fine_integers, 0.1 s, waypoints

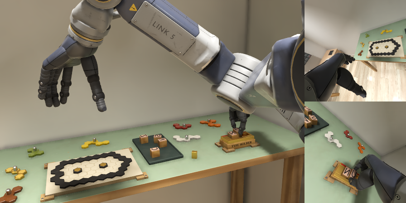R 390 -474 925, -1 -2 -100, 77 -64 0, 14, tips 18 27 124, 15 66 125, 7 45 62, -10 43 56, -22 42 51. L 526 138 1180, 0 0 -100, -100 0 0, 96, tips 15 12 123, 21 -106 124, 4 -106 125, -13 -107 122, -28 -104 102. Base. Camera 111 488 1322, 54 -79 -27, -83 -55 -5
38959,-47421,92537,28335,13274,-271,1359,1775,2701,12396,1541,6591,12541,672,4530,6245,-995,4301,5577,-2182,4159,5055,52565,13847,118038,22214,-22214,-45,9600,1508,1199,12309,2108,-10566,12423,401,-10619,12530,-1251,-10691,12154,-2812,-10437,10222,0,0,0

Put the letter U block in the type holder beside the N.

38941,-47480,92022,28313,13459,-133,6,1975,4758,11718,1892,4430,11811,675,4453,6295,-1008,4325,5565,-2110,4080,5122,52574,13846,118042,22213,-22215,-18,9600,1508,1199,12309,2108,-10566,12423,401,-10619,12530,-1251,-10691,12154,-2812,-10437,10222,-21,-4,-2
